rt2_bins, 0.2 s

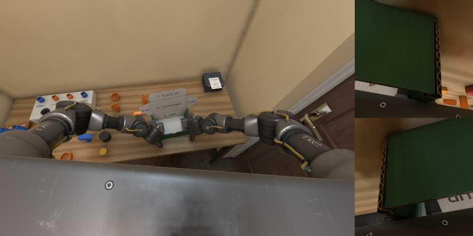R 534 -28 31, 57 18 -80, -29 96 1, 28. L 476 169 27, 56 16 -81, -28 96 0, 9. Base. Head 4 62. Camera 111 5 832, 47 3 -88, 7 -100 0

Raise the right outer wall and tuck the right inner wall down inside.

0 125 127 127 120 151 128 148 128 128 128 128 128 128 255 128 128 128 128 128
